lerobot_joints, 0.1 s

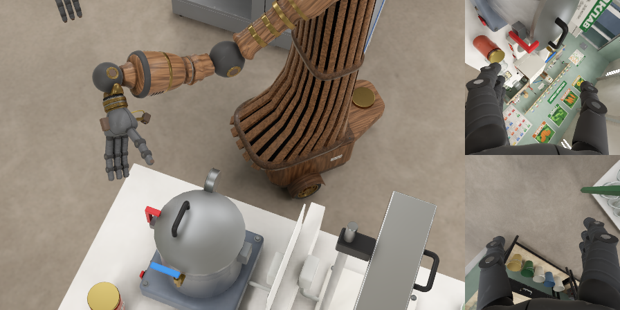R joints 53 0 61 0 -114 -90, 700 -237 1114, 0 0 -100, 0 100 0, 126, tips 0 -75 145, 23 74 147, 0 74 147, -23 74 147. L joints 51 1 62 -66 -94 -81, 715 459 1244, 9 92 -38, -51 37 78, 126, tips 0 76 145, 23 -74 147, 0 -72 148, -23 -74 147. Torso joints 918. Camera 847 1377 2949, -19 -44 -88, -92 40 0
{"right_j1.pos": 52.7, "right_j2.pos": 0.0, "right_j3.pos": 61.2, "right_j4.pos": 0.0, "right_j5.pos": -113.9, "right_j6.pos": -90.0, "right_grip.pos": 100, "right_thumb_x.pos": 0.0, "right_thumb_y.pos": -75.3, "right_thumb_z.pos": 145.1, "right_index_x.pos": 23.0, "right_index_y.pos": 73.6, "right_index_z.pos": 146.7, "right_middle_x.pos": 0.0, "right_middle_y.pos": 73.6, "right_middle_z.pos": 146.7, "right_ring_x.pos": -23.0, "right_ring_y.pos": 73.6, "right_ring_z.pos": 146.7, "left_j1.pos": 50.8, "left_j2.pos": 0.8, "left_j3.pos": 62.4, "left_j4.pos": -66.5, "left_j5.pos": -93.7, "left_j6.pos": -80.9, "left_grip.pos": 100, "left_thumb_x.pos": 0.0, "left_thumb_y.pos": 75.8, "left_thumb_z.pos": 144.9, "left_index_x.pos": 23.0, "left_index_y.pos": -73.8, "left_index_z.pos": 146.6, "left_middle_x.pos": 0.0, "left_middle_y.pos": -71.6, "left_middle_z.pos": 147.8, "left_ring_x.pos": -23.0, "left_ring_y.pos": -73.6, "left_ring_z.pos": 147.0, "t1.pos": 918.0}

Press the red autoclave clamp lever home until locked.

{"right_j1.pos": 52.8, "right_j2.pos": 0.1, "right_j3.pos": 61.0, "right_j4.pos": 0.1, "right_j5.pos": -113.8, "right_j6.pos": -90.0, "right_grip.pos": 100, "right_thumb_x.pos": 0.0, "right_thumb_y.pos": -75.3, "right_thumb_z.pos": 145.1, "right_index_x.pos": 23.0, "right_index_y.pos": 73.6, "right_index_z.pos": 146.8, "right_middle_x.pos": 0.0, "right_middle_y.pos": 73.6, "right_middle_z.pos": 146.8, "right_ring_x.pos": -23.0, "right_ring_y.pos": 73.6, "right_ring_z.pos": 146.8, "left_j1.pos": 51.3, "left_j2.pos": -1.3, "left_j3.pos": 65.9, "left_j4.pos": -68.9, "left_j5.pos": -96.2, "left_j6.pos": -84.4, "left_grip.pos": 100, "left_thumb_x.pos": 0.0, "left_thumb_y.pos": 75.5, "left_thumb_z.pos": 144.7, "left_index_x.pos": 23.0, "left_index_y.pos": -73.8, "left_index_z.pos": 146.5, "left_middle_x.pos": 0.0, "left_middle_y.pos": -73.4, "left_middle_z.pos": 147.1, "left_ring_x.pos": -23.0, "left_ring_y.pos": -73.8, "left_ring_z.pos": 147.0, "t1.pos": 918.0}
